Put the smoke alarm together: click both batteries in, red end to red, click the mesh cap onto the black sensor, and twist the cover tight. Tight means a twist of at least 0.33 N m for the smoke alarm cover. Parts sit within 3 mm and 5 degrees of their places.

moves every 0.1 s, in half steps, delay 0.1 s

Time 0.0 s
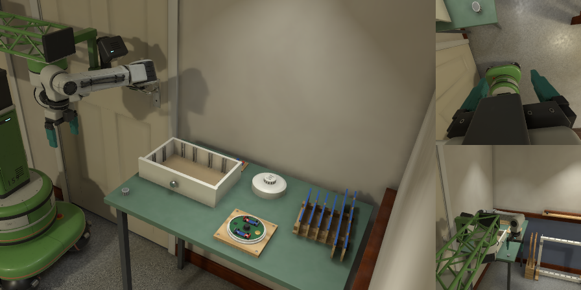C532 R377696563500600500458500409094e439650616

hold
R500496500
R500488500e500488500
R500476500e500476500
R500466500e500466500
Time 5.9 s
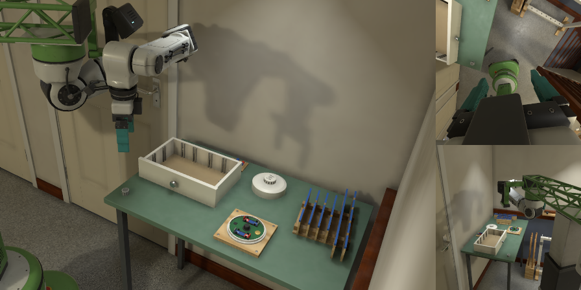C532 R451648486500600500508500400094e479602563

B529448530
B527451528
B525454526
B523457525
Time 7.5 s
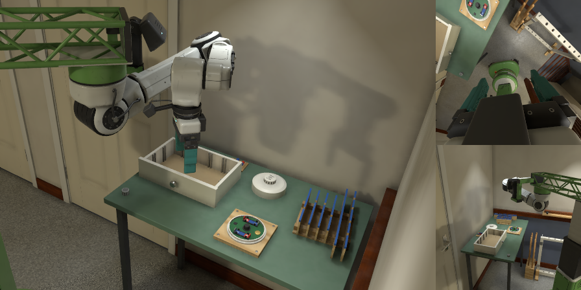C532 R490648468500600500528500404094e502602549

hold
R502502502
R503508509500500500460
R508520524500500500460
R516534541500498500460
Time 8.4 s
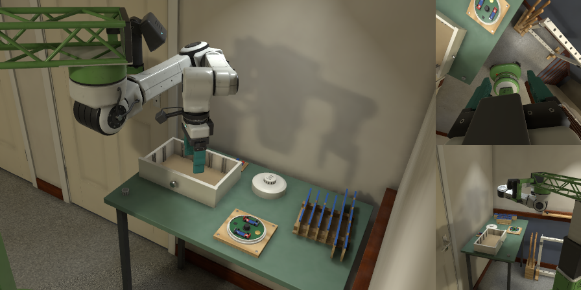C532 R496660484501600500533500406075e492614563

R484474457500506500460
R489480470502504498460
R500500502498500500467
R500498500
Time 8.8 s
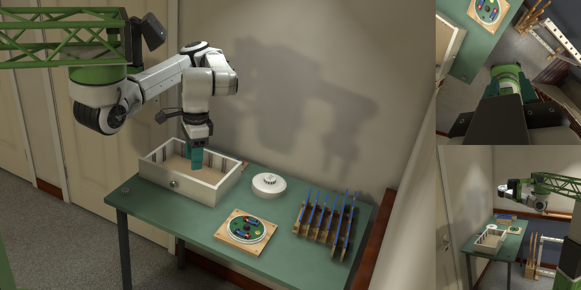C532 R495659481501600500532500405039e492614562

hold
hold
R502502500502500500500
R502506500
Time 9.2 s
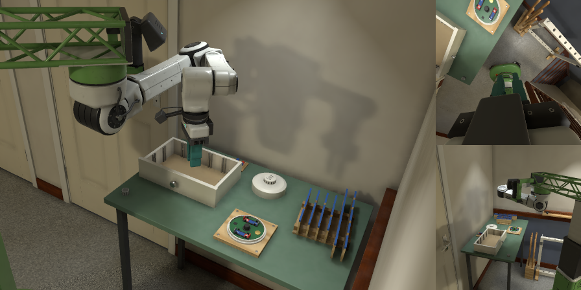C532 R495659481501600499532499405020e492614563

R508518501
R516532502
R529552511502496500500
R539570520502494500500
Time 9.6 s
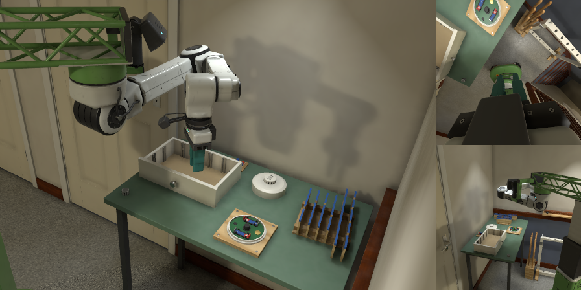C532 R498664482501600500532500405020e492617563

R545578537500490500500
R546578552500486498500
R546570568501482496500e439574539
R544562580501480496500e429572537
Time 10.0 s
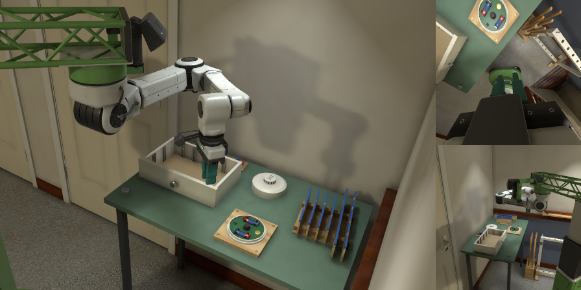C532 R508680491501600501540501408020e486628568

R541554589503478496500
R536546593503476496500e425510537
R533538596503474496500e428498533
R532532602503472496500e431502528
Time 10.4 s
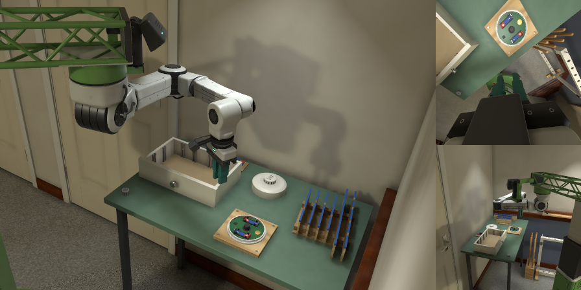C532 R516692510503600502555500416020e471639576

R530530604503472496500
R526526605503470496500
R524524605503470496500
R524522607505472497500e460504508
